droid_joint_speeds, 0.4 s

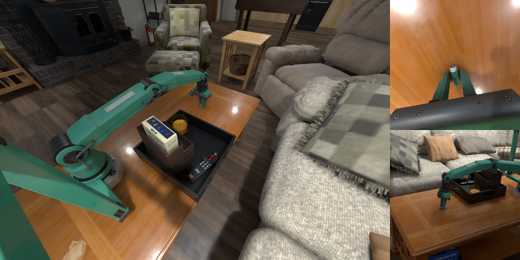R joints 7 73 31 70 -3, 686 -90 15, 10 -1 -99, 8 100 0, 25. Camera 44 -475 584, 54 38 -75, 57 -82 0

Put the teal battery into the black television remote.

[0.00, -0.01, 0.02, -0.01, 0.00, 1.00]
